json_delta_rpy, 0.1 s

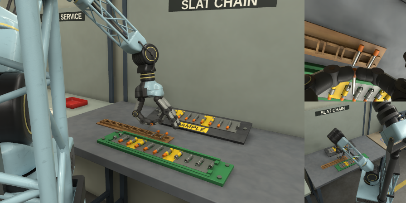R 488 -380 59, -19 -9 -98, -42 -89 16, 2, tips 0 -15 157, 30 99 175, 0 11 160, -30 98 175. Camera -375 -205 394, 95 -19 -26, -19 -98 2

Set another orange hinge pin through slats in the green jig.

{"arm": {"position": {"x": -12.2, "y": 0.0, "z": 0.4}, "rotation": {"roll": -0.3, "pitch": -0.5, "yaw": 8.5}, "grip": 0.00}}
